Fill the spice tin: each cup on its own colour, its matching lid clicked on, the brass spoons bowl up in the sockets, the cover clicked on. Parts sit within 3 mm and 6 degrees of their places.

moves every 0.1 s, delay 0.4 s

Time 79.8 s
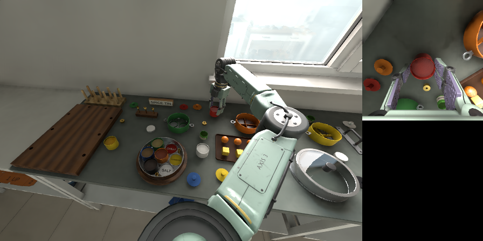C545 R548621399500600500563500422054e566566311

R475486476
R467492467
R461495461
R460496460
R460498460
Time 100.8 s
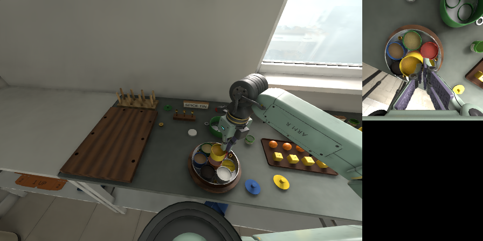C545 R548609323499600500592500539002e592562243

hold
hold
hold
R499509501
R498518501
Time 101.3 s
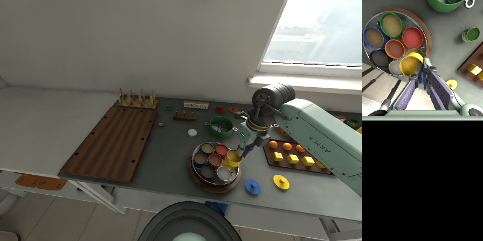C545 R557611321500600500592500539002e592564238

R498521501
R499518500
R500514500
R500511499
R500509500
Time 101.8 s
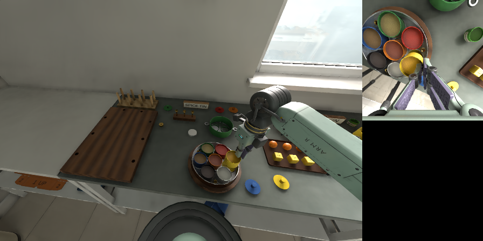C545 R557616321500600500592500539002e593567239

R500507500
R500504500
hold
hold
R500499500500500500510
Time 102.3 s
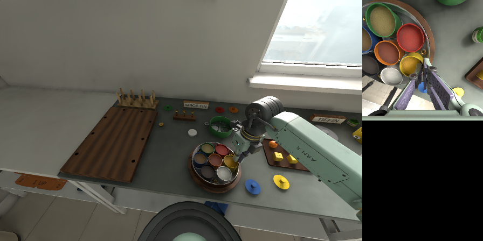C545 R557623321500600500592500539002e593570238

R500498500500500500509
hold
hold
hold
hold
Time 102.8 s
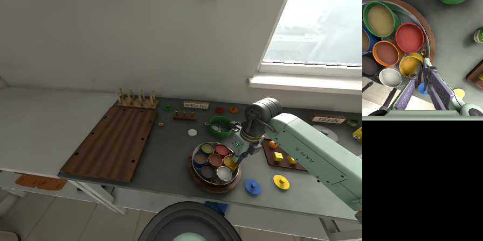C545 R557623321500600500592500539010e593569238

hold
R503491499500498500513
R507483497500495500500
R515483493500490500500
R521488491500485500500
R524494489499483500500
R525497489499482500500e496497483
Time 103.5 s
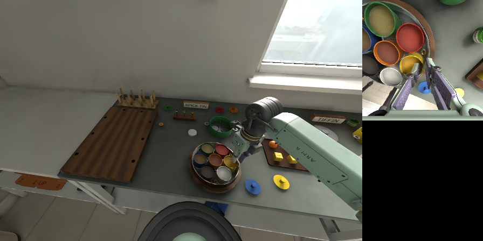C545 R557620321500600500591500541018e593568237

R527498488500481500500e494490479
R527499488500481499500
R526500489500482499500
R526501489500482500500
R527501488500482500500
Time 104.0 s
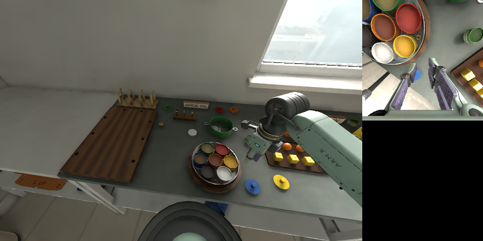C545 R569615316499600500576501565028e591566228

R526502488500481500500e495497485
R525504489500481499500e494489487
R526505489500481499500e495495488
R525509489500482500500
R524514489500483500500
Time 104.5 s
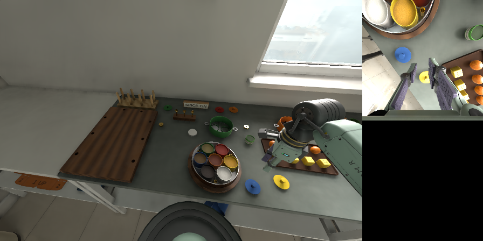C545 R583616310499600500550500587028e589569220

R519514492500486499500
R513511495500491499500
R507506497500495499500
hold
R500500500500500500500
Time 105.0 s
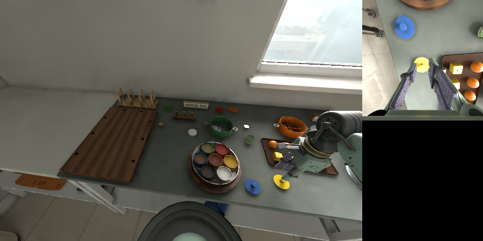C545 R597620304500600500519500598028e587571214

hold
R500502500
R500510500
R500518501
R500518501
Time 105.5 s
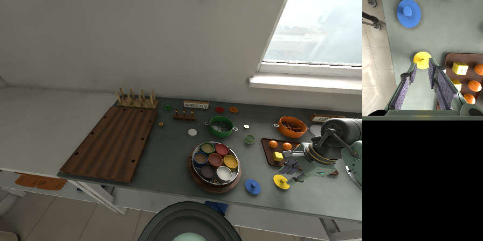C545 R599623303500600500512500599028e587572214

R500514500
R500509500
R500506500
hold
hold
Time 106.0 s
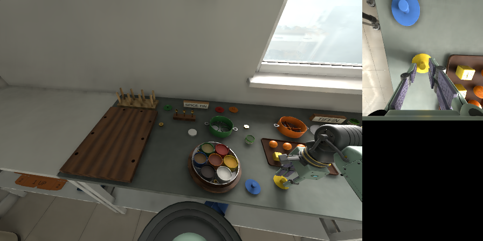C545 R599630303500600500513500599028e587575213

R500500500500500500472
hold
hold
hold
hold
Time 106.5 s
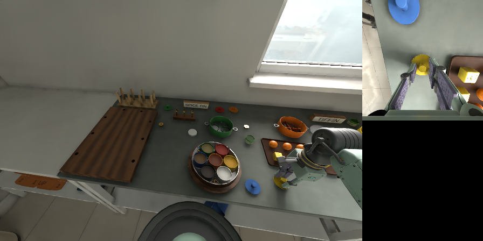C545 R599631303500600500512500599027e587576213

hold
hold
hold
R498491500
R497483501
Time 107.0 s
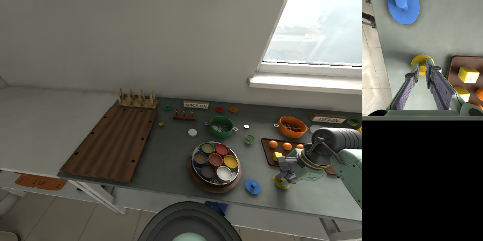C545 R599631303500600500512500599014e587576213

R495479501
R494477502
R492477503
R489478504
R481478506
R472478509
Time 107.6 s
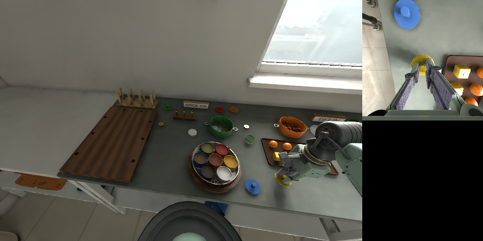C545 R597623304500600500512500599014e587571214

R462484513
R453490517
R450495517
R449498517
R448500517
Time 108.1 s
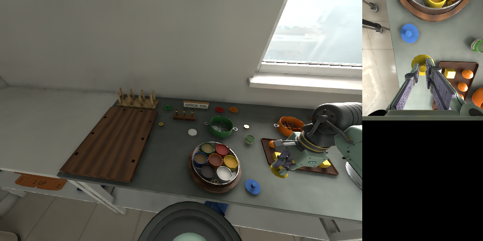C545 R585612308501600500513500599014e588565218

R452502516
R462503513
R474502509
R487501505
R496500502500500501500
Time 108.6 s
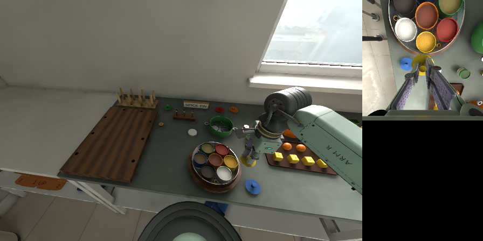C545 R558611316501600500512500599014e590559232

R500500500
hold
R500501500
R500507500
R501514500
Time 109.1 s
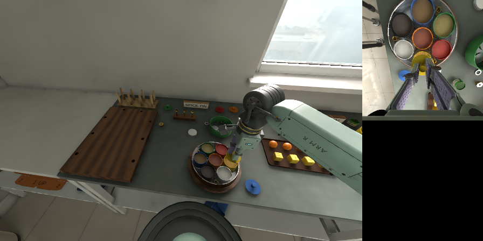C545 R551611319500600500513500599014e591558238

R501515500
R500514500
R499511500
R500508499
R500507500
